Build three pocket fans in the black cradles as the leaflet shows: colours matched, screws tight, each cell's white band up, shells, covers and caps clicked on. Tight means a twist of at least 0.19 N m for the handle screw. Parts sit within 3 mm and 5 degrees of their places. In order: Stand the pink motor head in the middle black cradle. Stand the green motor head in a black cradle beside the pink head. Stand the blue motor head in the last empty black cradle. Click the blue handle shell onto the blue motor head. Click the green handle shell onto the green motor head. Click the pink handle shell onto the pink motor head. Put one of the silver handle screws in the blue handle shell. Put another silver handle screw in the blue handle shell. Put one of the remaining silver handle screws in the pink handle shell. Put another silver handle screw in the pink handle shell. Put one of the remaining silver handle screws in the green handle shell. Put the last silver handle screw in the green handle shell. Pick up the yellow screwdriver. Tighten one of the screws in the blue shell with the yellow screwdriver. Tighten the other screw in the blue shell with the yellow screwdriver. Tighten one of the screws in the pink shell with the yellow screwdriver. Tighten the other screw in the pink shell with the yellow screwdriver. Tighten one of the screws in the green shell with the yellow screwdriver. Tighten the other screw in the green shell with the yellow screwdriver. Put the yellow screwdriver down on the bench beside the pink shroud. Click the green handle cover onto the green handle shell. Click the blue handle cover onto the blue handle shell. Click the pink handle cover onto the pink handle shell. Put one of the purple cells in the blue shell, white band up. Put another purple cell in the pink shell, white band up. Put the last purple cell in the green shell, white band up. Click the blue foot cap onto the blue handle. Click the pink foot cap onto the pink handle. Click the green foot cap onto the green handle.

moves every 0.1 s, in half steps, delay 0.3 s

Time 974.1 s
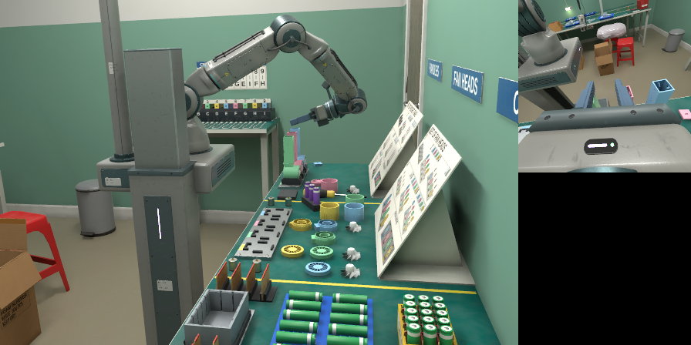C514 R528561686410538519526515595038e519479645

R510506412460524459500
R510512414464526459500
R510520416466528458500
R513532419468530456500
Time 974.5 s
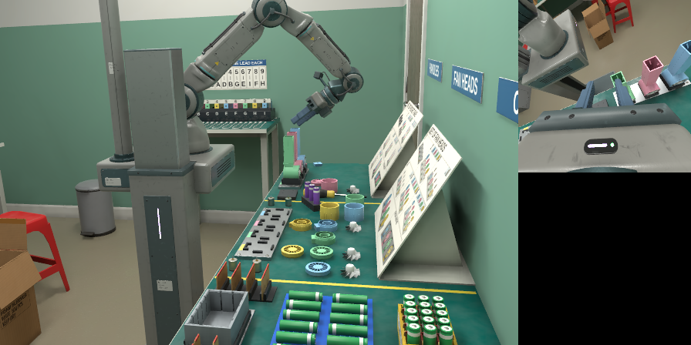C514 R530560667427567515546531583038e505463641

R513542421471532456500
R512554426476534457500
R512562430478534457500
R513568438480532458500
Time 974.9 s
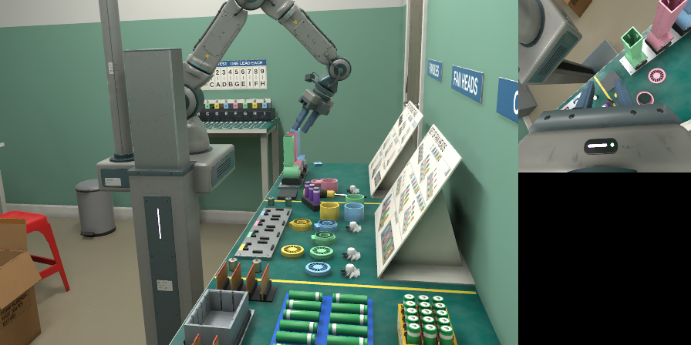C514 R532565650454588509571530563038e493454640

R512570442484530462500
R509570448490524469500
R508566454492520475500
R506558469496512484500
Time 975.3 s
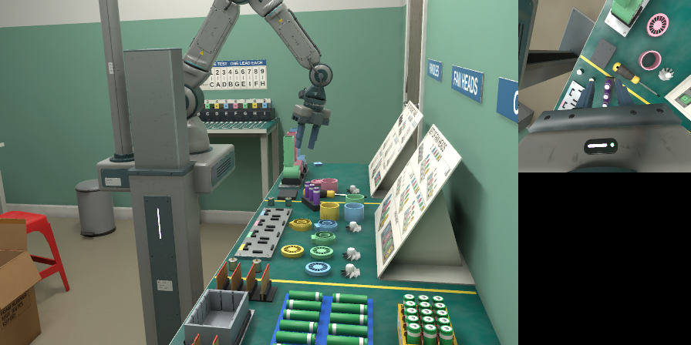C514 R535579636484599503591514540038e490452638

R502550484
R499532494500500498500
R500512498
hold
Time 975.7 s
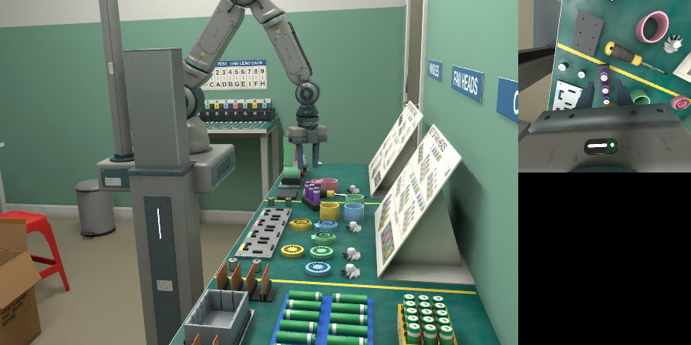C514 R536592628499600500596501528038e496456635

hold
R498514500500500500492
R496530501
R498534500
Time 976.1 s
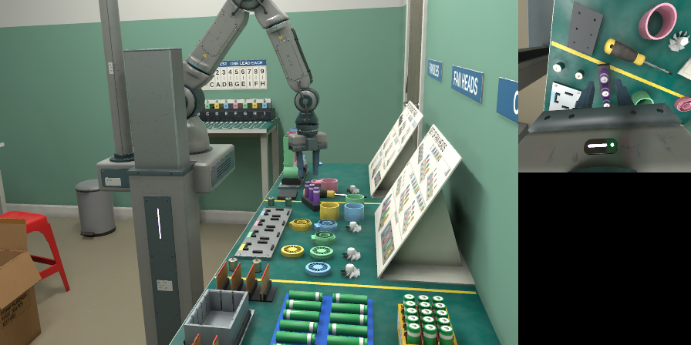C514 R536594627499600500596501528038e497457635

R500526500
R500514500
hold
hold
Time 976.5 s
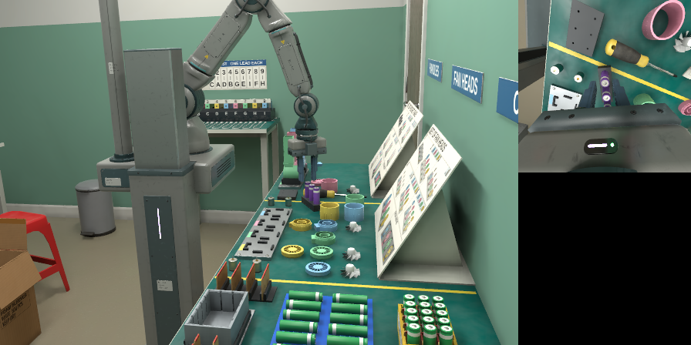C514 R535600627499600500596501528030e502461634

R500500500500500500470
hold
hold
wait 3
R500496500
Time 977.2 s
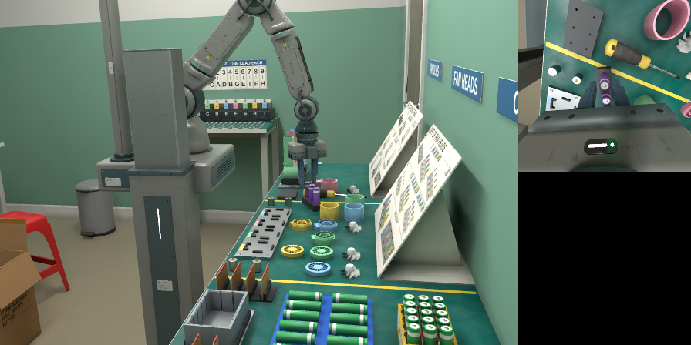C514 R535601627499600500596501528030e502461634

R500480502
R499456506
R499432520500498500500
R499416536500496500500
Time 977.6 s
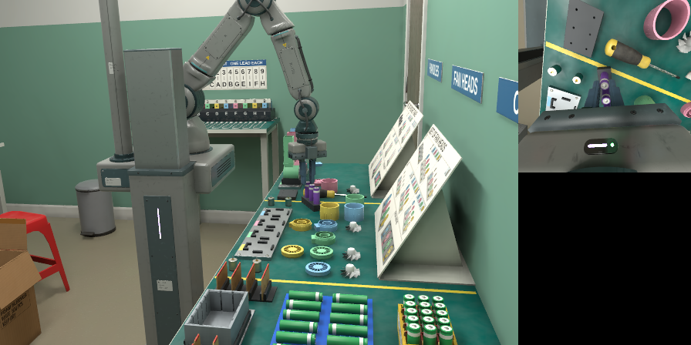C514 R535600627499600500596501528017e501460634

R499404553500494500500
R499398565500492500500
R498396571500490500500
R498398575500490502500
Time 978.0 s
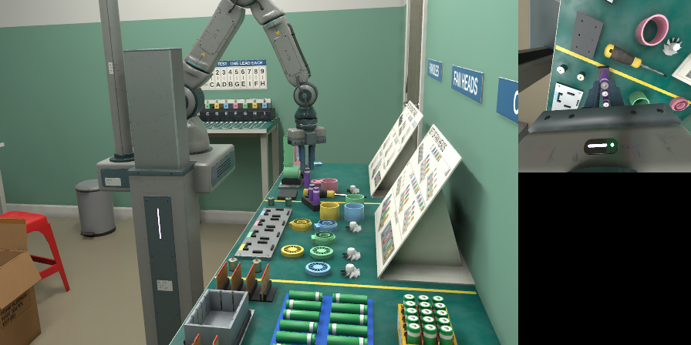C514 R535586632500600500595500530017e487450640

R500408583500490502500
R499420593500488500500
R499436605500488500500
R498454615500488500500
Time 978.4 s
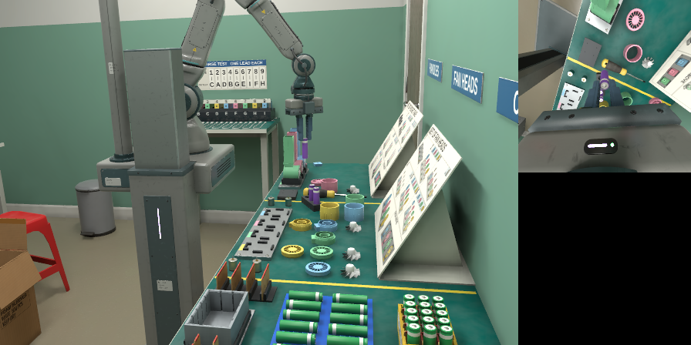C514 R535564647500600499593501536017e471443646

R499476621500488502500
R500492625502488502500
R500498625502488500500
R498500626500490500500
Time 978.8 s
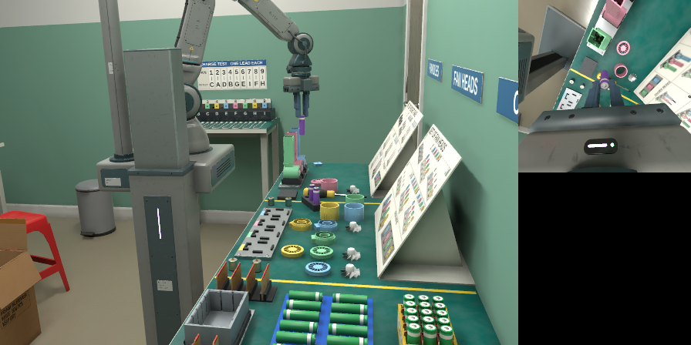C514 R535552670500600499590500544017e467442651

R497500624500490500500
R498500617502492500500
R498502603502494500500
R498504587502496500500
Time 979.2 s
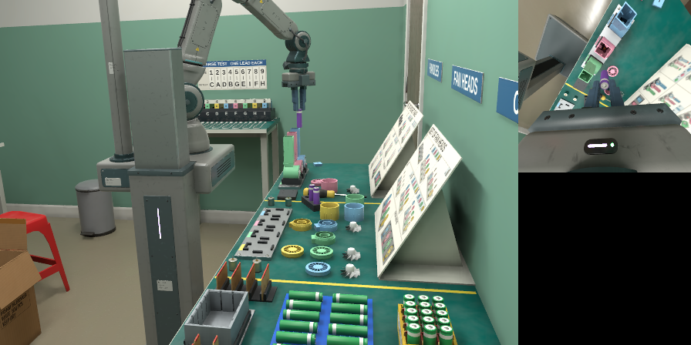C514 R534552696499600498586501551017e473445659

R499512567
R500518544500498500500
R499514522
hold
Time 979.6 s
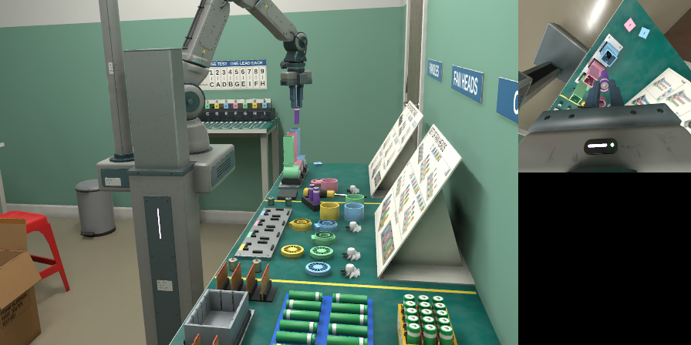C514 R534552716500600499584501555017e478449667

hold
hold
R500518498502500500500
R498538498
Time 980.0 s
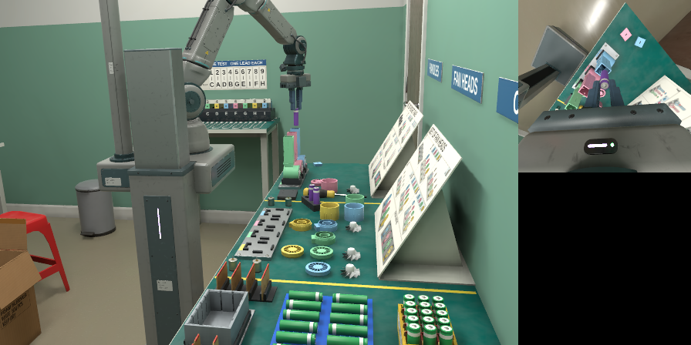C514 R534555721500600499583501555017e480450669

R498550498
R500552500
R500550500
R500544500
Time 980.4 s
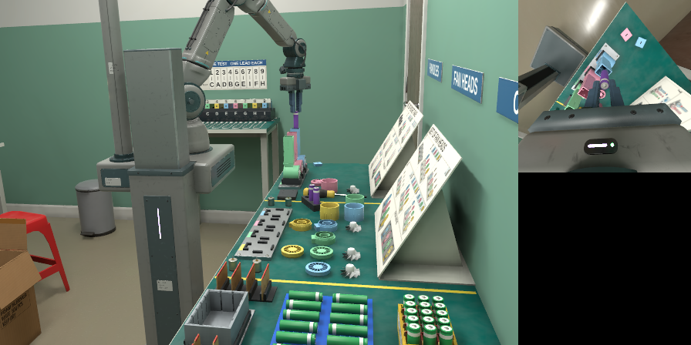C514 R534560720500600500583500555017e482452670

R500534500
R500526500
R500514500
hold
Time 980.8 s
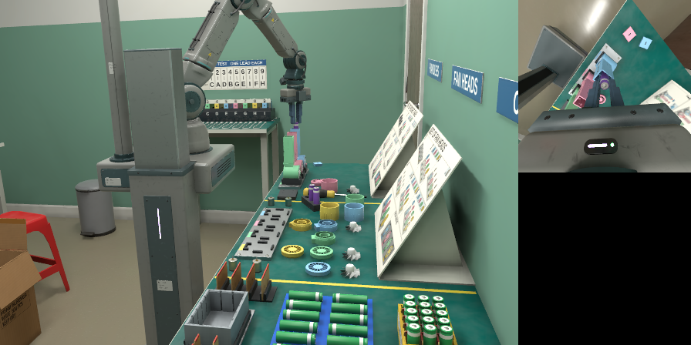C514 R534570720500600500583500556017e486455673

hold
R500500498500500500510
R500500498500500500508
hold
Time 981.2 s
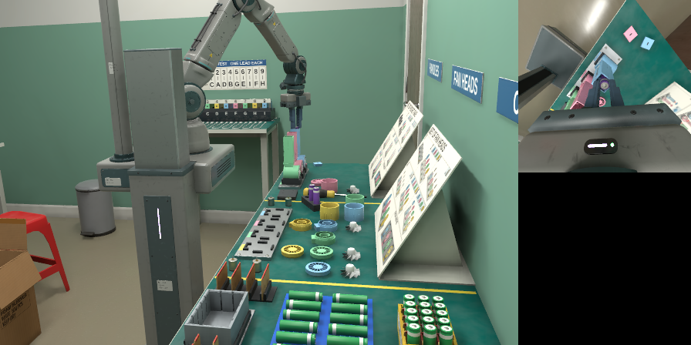C514 R534572720500600500583500555017e487455674

hold
hold
hold
R501482490500500500505
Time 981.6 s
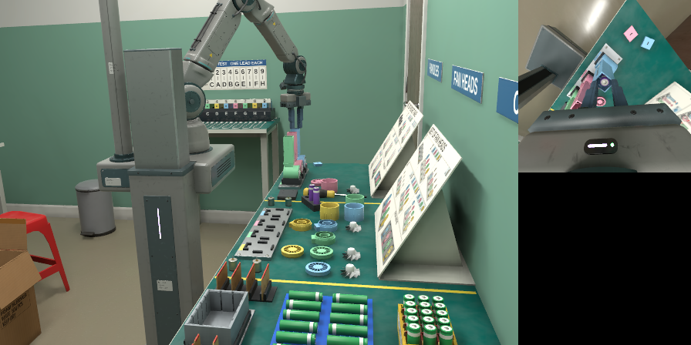C514 R534572720500600500583500555025e487455673

R500466474
R502468439500504500500
R503484407500506500500
R505494380500508500500
R506498370500510500500
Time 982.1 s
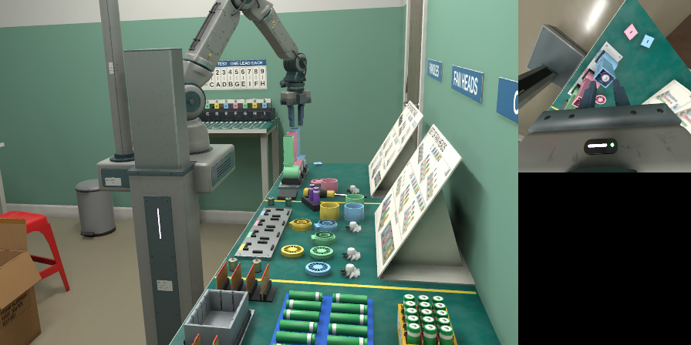C514 R534568716500600500583500555030e484452669

R506500368500512500500
R506500368500512500500
R507500366498512500500
R505502366498512500500
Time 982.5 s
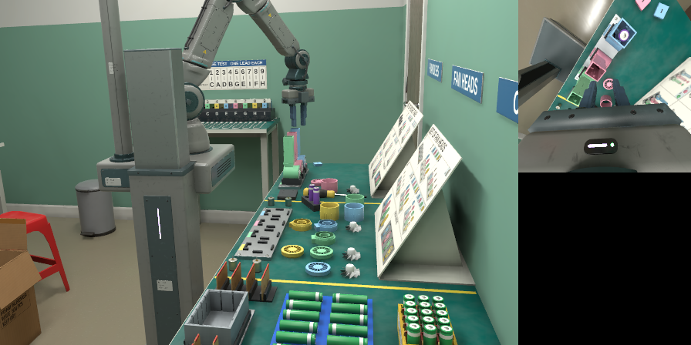C514 R535567692500600500587500550030e479447658

R506512368498512500500
R504522370500514500500
R504536374500514500500
R505548378498512500500
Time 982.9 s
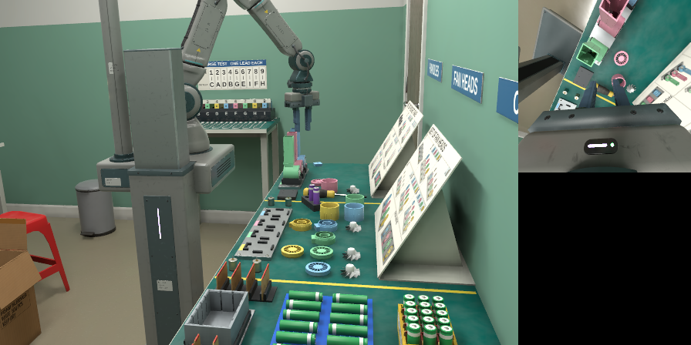C514 R536567664500600500591500542030e477445648

R506562388498510500500
R506568396498510500500
R504568411500508500500
R502562427
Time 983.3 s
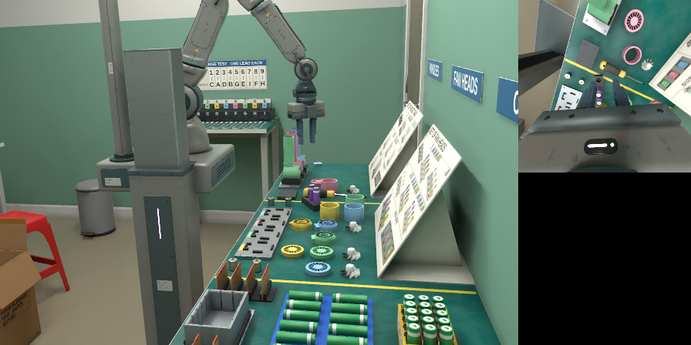C514 R537575638499600500594500533030e484449640

R501556451
R500548474498502500500
R501530490
hold
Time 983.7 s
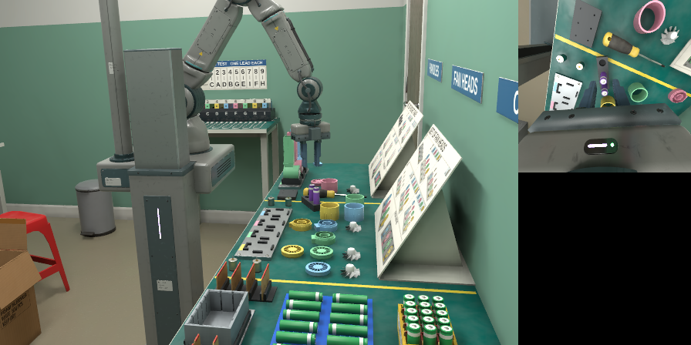C514 R538589621499600501596501529030e495456630

hold
hold
R500516500
R500530500
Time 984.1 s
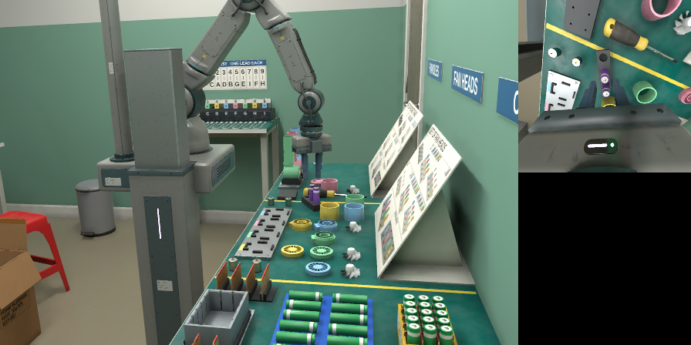C514 R538594619499600500596501528030e498458630

R502534502
R500526502
R500514500
hold
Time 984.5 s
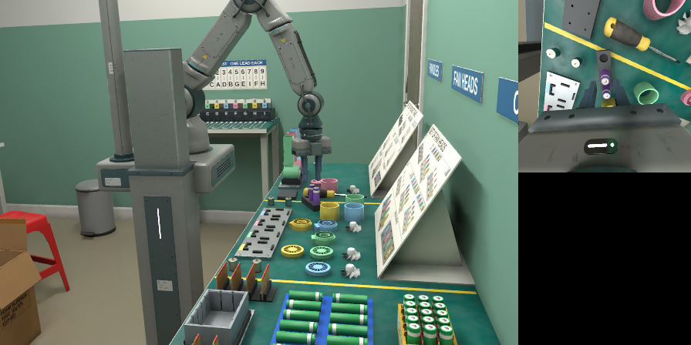C514 R538598619499600500596501528030e501461629

R500500500
hold
hold
hold
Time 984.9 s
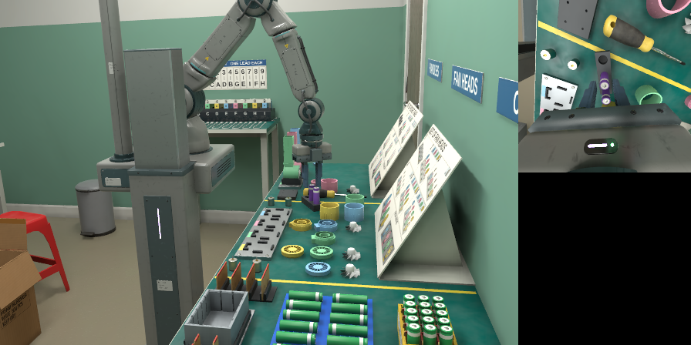C514 R538601619499600500596501528030e502462628

R500500500500500500470
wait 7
R500488500
R500466502
R498440512500498500500
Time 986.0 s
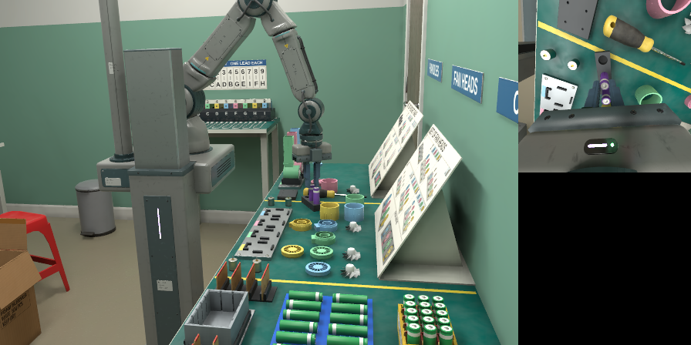C514 R538601619499600500596501528017e503462628

R496420527500496500500
R496404543500494500500
R494394555500492500500
R493390564500490500500
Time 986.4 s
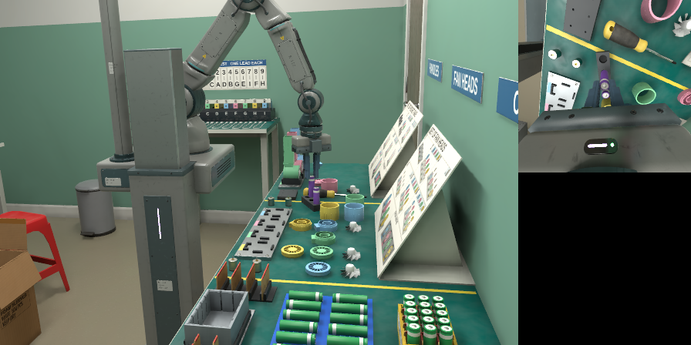C514 R538590621499600500596501530017e494455632

R492392570500488500500
R493400578500488502500
R493412590500488502500
R490430602500486500500
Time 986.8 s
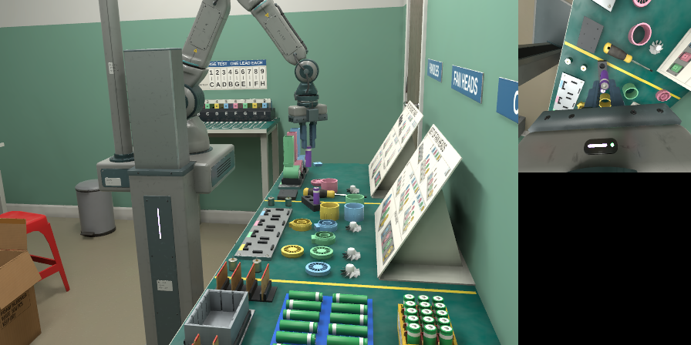C514 R536568634500600499593500536017e476445640

R488454615500486500500
R487476623502486502500
R488492627502488502500
R488498627500488500500
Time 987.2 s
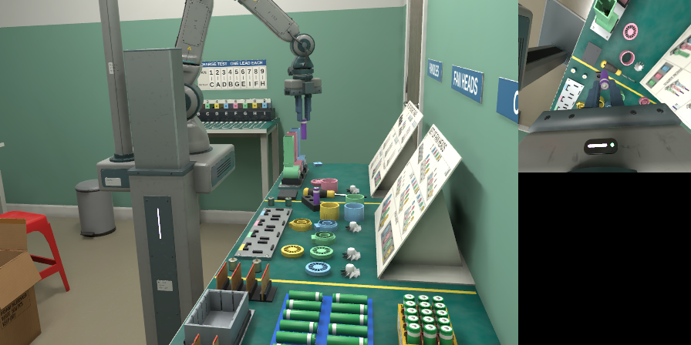C514 R534553654500600499589500545017e464441646

R487500625500490500500
R488500615502492500500
R490502600502494500500
R493508580502494500500
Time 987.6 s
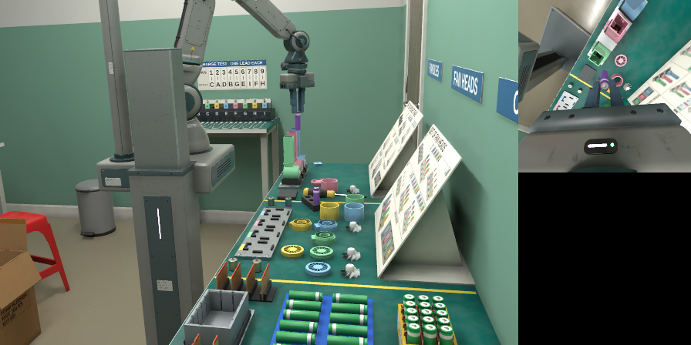C514 R531551681500600499585501552017e466442651

R494518557
R497518533e521508509
hold
R500502502
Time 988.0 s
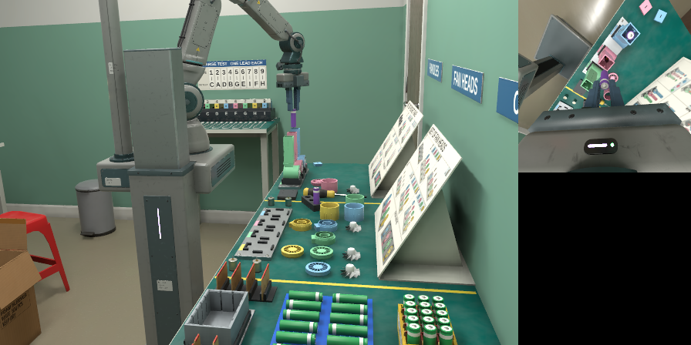C514 R530553698500600499583501555017e471444657

R500500500
hold
R500510500
R498526500498500498500
